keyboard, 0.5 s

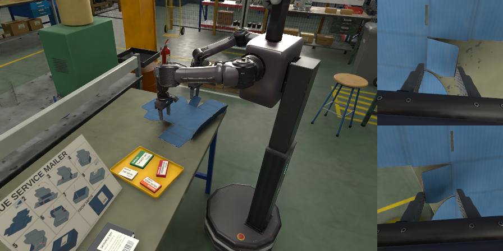R 62 819 1515, -5 100 -6, -58 -7 -81, 56. L -120 820 1263, 4 100 6, -58 7 -81, 55. Base. Camera 1742, 2 58 82, 100 -3 0

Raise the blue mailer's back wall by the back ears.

R> d19 f19 w28 k7 j5 x1 L> a20 f18 s27 i7 l5 x1
